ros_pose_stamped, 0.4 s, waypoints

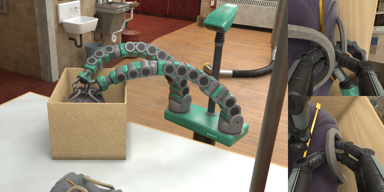R 791 -468 291, 82 34 -47, 57 -56 60, 0, tips 0 -11 143, 12 4 143, -12 -4 139. L 750 -422 301, 61 -64 -48, 24 -43 87, 0, tips 0 -1 138, 12 -9 146, -12 -7 145. Camera 1961 1134 1152, -68 -61 -41, -68 74 3
right_pose: {position: {x: 0.7905, y: -0.4683, z: 0.2910}, orientation: {x: 0.722, y: 0.461, z: 0.509, w: 0.089}}
right_gripper: {position: 0.0000}
right_thumb: {thumb_x: 0.0000, thumb_y: -0.0112, thumb_z: 0.1429}
right_index: {index_x: 0.0115, index_y: 0.0041, index_z: 0.1425}
right_middle: {middle_x: -0.0115, middle_y: -0.0043, middle_z: 0.1389}
left_pose: {position: {x: 0.7503, y: -0.4223, z: 0.3007}, orientation: {x: 0.816, y: 0.271, z: 0.219, w: 0.462}}
left_gripper: {position: 0.0000}
left_thumb: {thumb_x: 0.0000, thumb_y: -0.0012, thumb_z: 0.1384}
left_index: {index_x: 0.0115, index_y: -0.0089, index_z: 0.1455}
left_middle: {middle_x: -0.0115, middle_y: -0.0070, middle_z: 0.1452}

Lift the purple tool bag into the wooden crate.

right_pose: {position: {x: 0.7842, y: -0.4639, z: 0.2928}, orientation: {x: 0.722, y: 0.462, z: 0.508, w: 0.087}}
right_gripper: {position: 0.0444}
right_thumb: {thumb_x: 0.0000, thumb_y: -0.0351, thumb_z: 0.1453}
right_index: {index_x: 0.0115, index_y: 0.0302, index_z: 0.1464}
right_middle: {middle_x: -0.0115, middle_y: 0.0312, middle_z: 0.1463}
left_pose: {position: {x: 0.7454, y: -0.4167, z: 0.3009}, orientation: {x: 0.816, y: 0.271, z: 0.218, w: 0.461}}
left_gripper: {position: 0.0431}
left_thumb: {thumb_x: 0.0000, thumb_y: 0.0348, thumb_z: 0.1452}
left_index: {index_x: 0.0115, index_y: -0.0314, index_z: 0.1470}
left_middle: {middle_x: -0.0115, middle_y: -0.0303, middle_z: 0.1469}
